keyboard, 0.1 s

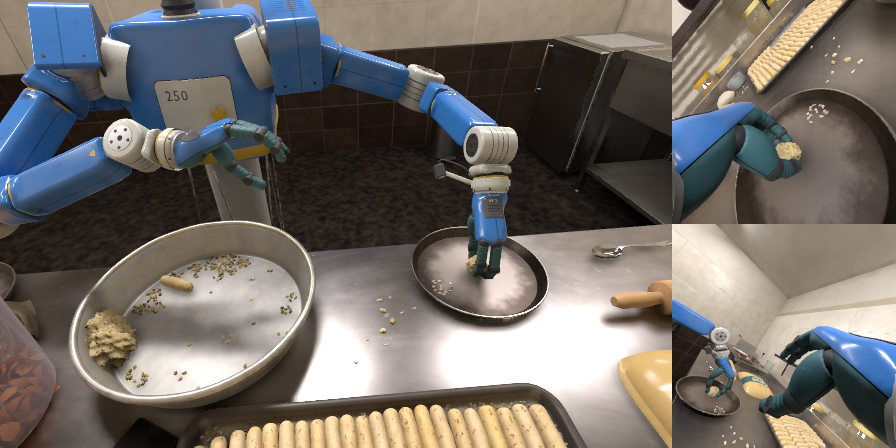R -121 263 513, 79 60 -9, 56 -78 -27, 69, tips 15 5 124, 21 89 125, 4 89 125. L 246 481 503, -2 100 0, 2 0 100, 27, tips 15 -26 125, 21 -67 125, 4 -68 126. Base. Camera 507, -3 60 80, 100 5 0

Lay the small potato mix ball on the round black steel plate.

L> f1 x2
